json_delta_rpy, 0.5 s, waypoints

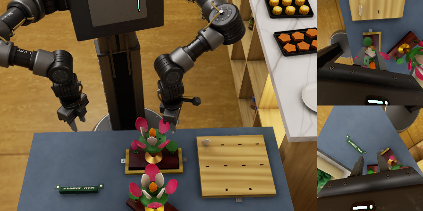R 452 -232 265, 0 1 -100, -72 69 1, 38. L 518 112 221, 3 7 -100, 87 -50 -1, 28. Base. Camera 1326 -138 1382, -61 14 -78, 25 97 -2

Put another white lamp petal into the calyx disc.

{"right": {"position": {"x": -0.1, "y": 0.2, "z": 0.1}}, "left": {"position": {"x": -6.8, "y": -50.6, "z": -21.1}, "rotation": {"roll": 0.0, "pitch": -1.4, "yaw": 13.2}, "grip": 0.22}, "base": {"forward": 0.1, "left": 0.0, "turn_left": 0.0}}
